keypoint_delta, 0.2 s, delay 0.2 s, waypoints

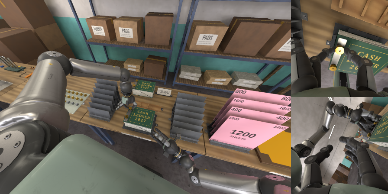R 57 558 213, -76 -41 50, -12 85 51, 32, tips 0 -27 146, 23 9 146, 0 23 147, -23 23 147. L -123 638 452, 0 100 0, 100 0 -4, 19, tips 0 20 144, 23 -98 133, 0 -17 146, -23 -101 131. Base. Camera 750, 0 75 66, 100 0 0

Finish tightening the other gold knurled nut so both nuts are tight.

R500500500500504502501496497t500500500i500501500m500500500r500501500 L500500500485499499517499500t500475488i500508506m500535480r500510508 B500500500
